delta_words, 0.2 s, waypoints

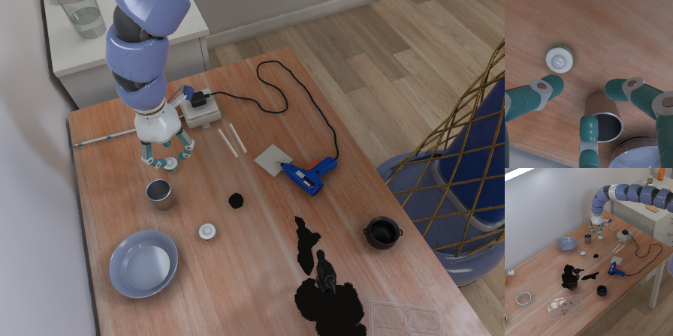R -205 634 437, 0 100 0, 37 0 -93, 39, tips 0 -33 147, 21 12 147, -21 12 147. Camera 738, -3 85 53, 100 4 0

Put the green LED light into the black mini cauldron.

R left 22 down 18 away 36 tipaway 0 close 8t500507499i498499499m502499499
